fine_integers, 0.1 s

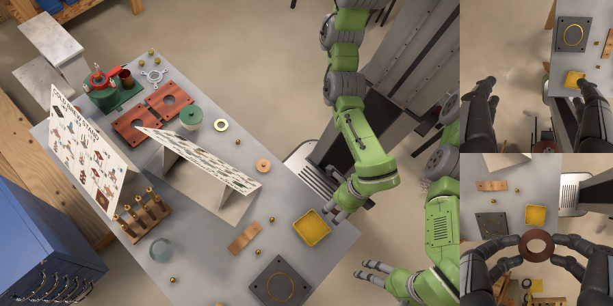R 403 115 296, -1 0 -100, -100 1 1, 43, tips 18 -30 131, 18 30 131, -18 29 131, -18 -29 131. L 503 332 313, 0 0 -100, 0 -100 0, 126, tips 18 74 147, 18 -74 147, -18 -74 147, -18 74 147. Base. Camera 821 69 1188, -32 -29 -90, -71 70 3
40324,11468,29622,22094,-22266,-42,4325,1834,-2973,13079,1842,2952,13079,-1842,2907,13083,-1842,-2908,13084,50266,33199,31317,-31412,2,29,12610,1842,7400,14658,1842,-7407,14654,-1842,-7406,14654,-1842,7407,14654,0,0,0

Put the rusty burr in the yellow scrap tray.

40476,11463,25345,21781,-22627,-55,2830,1831,-2278,12784,1842,1960,12687,-1842,1916,12695,-1842,-2010,12778,50261,33233,31306,-31423,1,35,12610,1842,7401,14657,1842,-7408,14653,-1842,-7408,14653,-1842,7408,14653,7,-17,-1
